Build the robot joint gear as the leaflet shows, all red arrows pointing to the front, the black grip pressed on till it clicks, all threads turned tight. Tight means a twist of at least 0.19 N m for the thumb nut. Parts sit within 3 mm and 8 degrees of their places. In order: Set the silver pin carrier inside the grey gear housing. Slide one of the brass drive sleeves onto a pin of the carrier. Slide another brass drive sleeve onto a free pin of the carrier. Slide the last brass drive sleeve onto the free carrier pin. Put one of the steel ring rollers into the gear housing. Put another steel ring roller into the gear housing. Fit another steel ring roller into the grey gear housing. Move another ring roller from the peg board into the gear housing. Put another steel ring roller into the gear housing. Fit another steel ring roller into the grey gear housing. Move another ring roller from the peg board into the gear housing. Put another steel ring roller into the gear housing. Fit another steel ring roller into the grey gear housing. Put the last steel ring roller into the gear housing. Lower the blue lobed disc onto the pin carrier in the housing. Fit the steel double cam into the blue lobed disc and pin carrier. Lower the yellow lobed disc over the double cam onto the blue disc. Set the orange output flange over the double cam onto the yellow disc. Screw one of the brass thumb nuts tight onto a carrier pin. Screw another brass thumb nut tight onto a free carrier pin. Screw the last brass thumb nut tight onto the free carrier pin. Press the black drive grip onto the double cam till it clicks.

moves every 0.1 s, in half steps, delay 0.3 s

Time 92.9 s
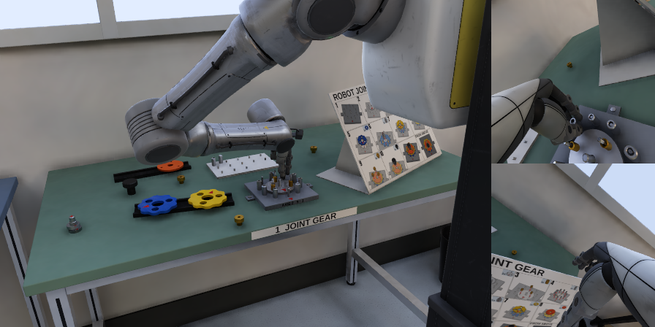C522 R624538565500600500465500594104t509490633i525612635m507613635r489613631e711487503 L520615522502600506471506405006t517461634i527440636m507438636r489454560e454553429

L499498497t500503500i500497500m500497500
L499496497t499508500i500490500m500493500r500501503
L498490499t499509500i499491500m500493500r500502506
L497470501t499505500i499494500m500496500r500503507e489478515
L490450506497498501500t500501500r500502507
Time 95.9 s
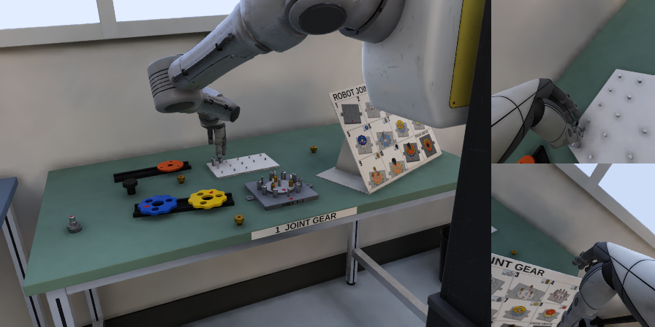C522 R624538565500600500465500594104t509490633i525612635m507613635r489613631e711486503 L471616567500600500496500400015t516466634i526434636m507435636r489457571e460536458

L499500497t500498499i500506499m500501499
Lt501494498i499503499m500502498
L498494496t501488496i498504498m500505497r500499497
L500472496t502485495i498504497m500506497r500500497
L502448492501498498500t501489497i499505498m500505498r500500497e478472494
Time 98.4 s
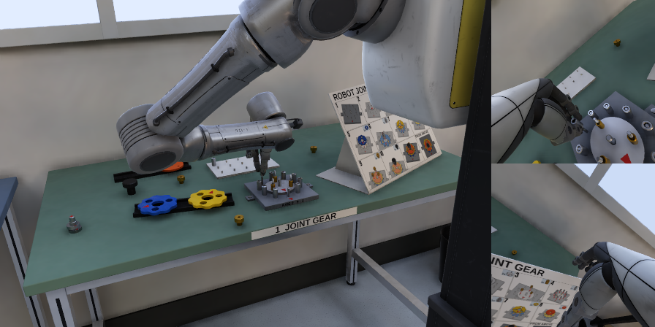C522 R624538565500600500465500594104t509490633i525612635m507613635r489613631e711487503 L504609516499600506523506403003t517461634i526440636m507442635r489453560e452554422

L499518497t500487496
L500522496501500498500t500487496
L499522497t500487496
L499514497t500487496m500504499
Lt500487496
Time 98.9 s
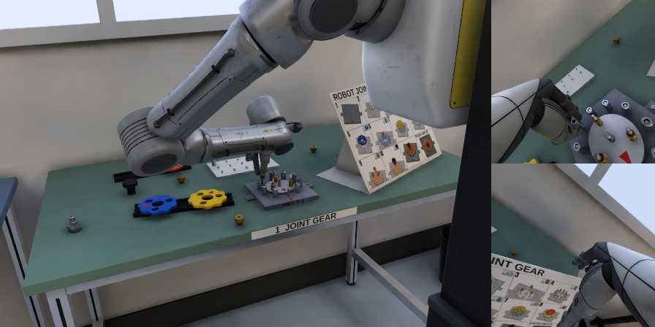C522 R624538565500600500465500594104t509490633i525612635m507613635r489613631e711487503 L504612516499600506523506403003t517461634i526440636m507442635r489453560e453555421

Lt500487496
Lt500488496
L499500497t500491497i499508497m500503498
L499502497t500497499i500503499m500501499
L499506497t500501500i500499500m500499500
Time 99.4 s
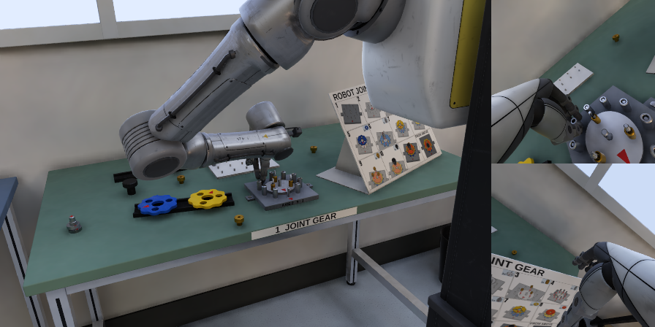C522 R624538565500600500465500594104t509490633i525612635m507613635r489613631e711487503 L504615516499600506523506403003t517461634i526439636m507442635r489453560e454556420

L501508498i499499500
L499506497t500501500i499499500m500499500
Li499499500m500499500
L499498497t500503500i500497500m500497500
L501494498t499506500i500493499m500490500r500501503
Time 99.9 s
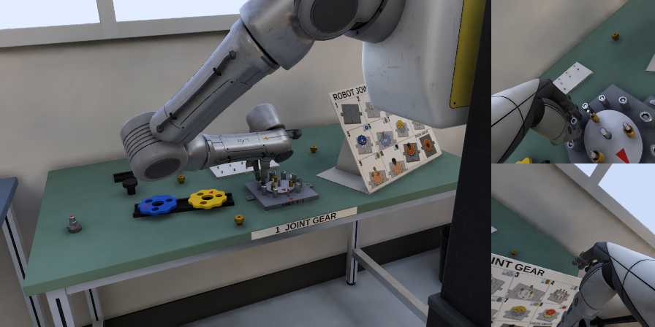C522 R624538565500600500465500594104t509490633i525612635m507613635r489613631e711487503 L504616516499600506523506403007t516462634i526438636m507441635r489453560e454557420

L499488497t499507500i500491499m500487500r500503506
L497466501498502499500t499504500i500495500m500492500r500503507
L487446511i500499500m500498500r500502507e477464524
L460450544496508500500e470446543
L433470575491512499500r500500503e474438557
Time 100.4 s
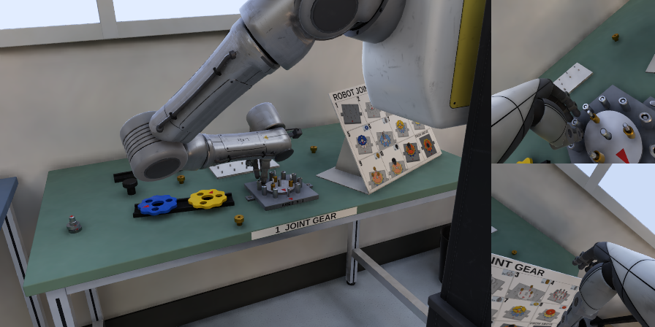C522 R624538565500600500465500594104t509490633i525612635m507613635r489613631e711487503 L504615516499600506523506403023t515469634i526429635m507429635r489455565e454557420

L417484595491516499500e480438562
L412492599496516500500e488444560
L412496597500516500500e497452561
L412496595502516501500
L414498593502516501500
